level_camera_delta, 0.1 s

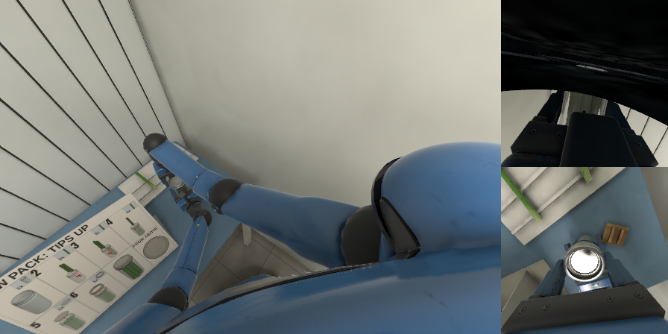R -319 688 445, -2 100 3, 86 0 52, 71. L -329 774 458, -62 17 76, -78 0 -63, 69. Base. Camera 830, 0 80 60, 100 0 0

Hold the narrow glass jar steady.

R500503500496500498486 L500500500500500500485 B500500500
